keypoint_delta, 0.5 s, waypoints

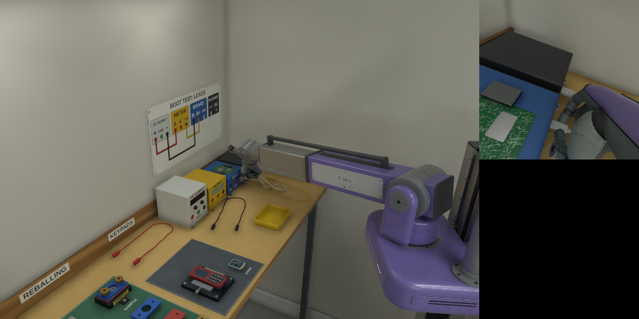R 20 817 1570, -36 93 7, 56 16 81, 0, tips 15 37 104, 20 57 103, 7 33 70, -8 29 63, -18 31 56. Base. Camera 845, 0 41 91, 100 0 0

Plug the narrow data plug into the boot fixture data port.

R501500500497500496503502503t503492501i499509502m499503512r500501509l500501510 B500500500
